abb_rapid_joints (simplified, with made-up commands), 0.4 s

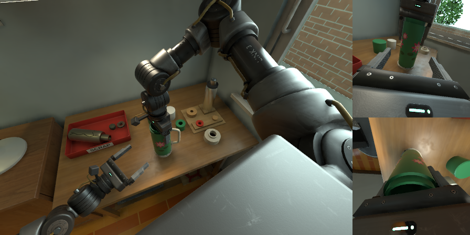R joints 107 21 -122 119 -60 2 -92, 446 -170 140, 0 0 -100, 99 10 -1, 83. L joints 45 35 -98 111 18 4 -137, 410 -42 130, 26 -97 0, -97 -26 0, 102. Torso joints 748. Base. Camera 116 -41 660, 55 -35 -76, -54 -84 0
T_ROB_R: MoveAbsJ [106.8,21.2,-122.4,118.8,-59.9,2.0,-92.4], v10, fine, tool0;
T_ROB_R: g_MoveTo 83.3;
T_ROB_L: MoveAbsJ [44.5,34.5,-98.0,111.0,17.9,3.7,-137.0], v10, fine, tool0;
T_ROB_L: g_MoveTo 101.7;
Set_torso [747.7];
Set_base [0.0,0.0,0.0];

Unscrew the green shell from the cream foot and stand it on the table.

T_ROB_R: MoveAbsJ [105.1,22.3,-119.5,118.9,-62.8,1.5,-40.5], v30, fine, tool0;
T_ROB_R: g_MoveTo 73.3;
Set_base [0.1,0.0,0.0];
